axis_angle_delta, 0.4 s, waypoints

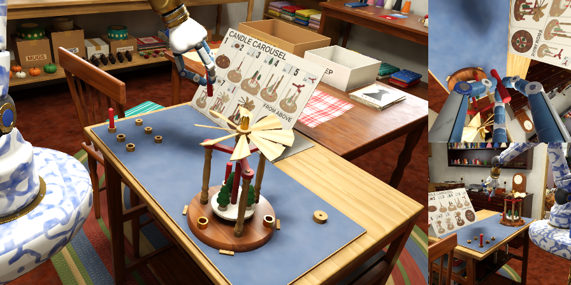R 544 84 260, 45 -25 -86, 75 -42 51, 10, tips 0 -14 146, 12 6 146, -10 6 146. Base. Camera 82 -640 606, 48 70 -52, 85 -52 9

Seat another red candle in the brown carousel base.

position: 0.8 -13.2 6.2; rotation: 0.00 0.02 1.00 9.6; gripper: 0.0; thumb: 0.0 0.9 -0.4; index: -1.3 -0.7 -0.7; middle: 1.2 -0.6 -0.7
base: 0.0 0.0 0.0
